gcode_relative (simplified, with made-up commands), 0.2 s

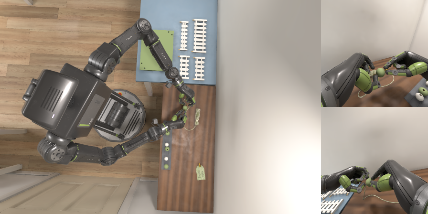R 496 234 122, 5 92 -39, 91 12 40, 0, tips 15 39 124, 16 54 125, 6 44 68, -10 41 60, -22 40 55. L 500 276 104, 38 -66 -65, -92 -20 -33, 9, tips 18 -30 107, 18 -64 108, 6 -43 73, -10 -40 63, -22 -39 57. Base. Camera 415 82 1263, -5 10 -99, 89 46 0

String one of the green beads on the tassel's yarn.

T1 G91 G1 X0.0 Y0.0 Z0.0 A-0.6 B0.0 C0.0 S0.0
T2 G91 G1 X-3.5 Y12.2 Z6.5 A0.4 B-0.8 C-2.6 S8.9
T2 M100 (middle) 0.3 -0.1 1.1
T2 M100 (ring) 0.0 0.0 1.1
T2 M100 (little) 0.3 0.0 1.1
